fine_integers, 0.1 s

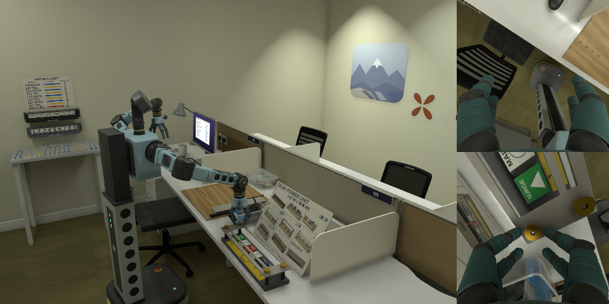R 326 -554 838, 0 -1 -100, -77 64 0, 32, tips 18 -24 131, 19 24 131, -19 23 131, -19 -24 131. L 310 321 1127, 0 1 -100, 34 -94 -1, 112, tips 19 66 131, 19 -66 131, -19 -66 131, -19 66 131. Base. Camera -634 -1800 1672, 56 78 -28, 81 -59 -2
32585,-55374,83810,13308,-28422,101,3153,1827,-2386,13100,1857,2386,13097,-1857,2282,13066,-1857,-2367,13087,30979,32150,112678,-30877,-5442,-42,11170,1857,6609,13105,1857,-6607,13105,-1857,-6607,13105,-1857,6612,13102,0,0,0

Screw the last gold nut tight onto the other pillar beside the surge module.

32094,-55064,83746,17251,-26222,93,3185,1823,-2307,13105,1857,2377,13102,-1857,2312,13074,-1857,-2370,13083,31001,32138,112644,-30881,-5443,-40,11170,1857,6610,13104,1857,-6607,13105,-1857,-6607,13105,-1857,6614,13101,-1,1,-2
